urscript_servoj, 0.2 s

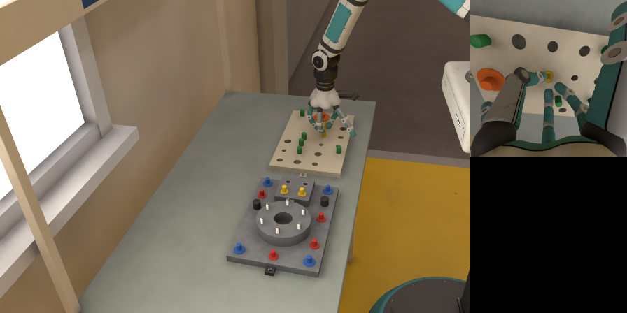R joints 36 55 100 0 25 -72, 478 -304 55, 0 0 -100, 81 59 0, 22, tips 0 -18 146, 112 -37 129, 11 15 147, -12 16 146, -113 -36 129. Torso joints 874. Base. Camera 439 1168 942, 20 -80 -56, -98 -19 -8
servoj([0.6293, 0.9655, 1.7462, 0.0003, 0.4326, -1.2637])
rq_move(219)
set_thumb([0.000, -0.018, 0.146])
set_index([0.112, -0.037, 0.129])
set_middle([0.011, 0.015, 0.147])
set_ring([-0.012, 0.016, 0.146])
set_little([-0.113, -0.036, 0.129])
set_torso([0.874])
set_base([0.000, 0.000, 0.0000])

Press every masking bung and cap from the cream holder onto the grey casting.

servoj([0.6284, 0.9966, 1.7305, 0.0003, 0.4164, -1.2627])
rq_move(232)
set_thumb([0.000, -0.014, 0.146])
set_middle([0.008, 0.012, 0.147])
set_ring([-0.009, 0.013, 0.146])
set_base([0.000, 0.000, 0.0001])
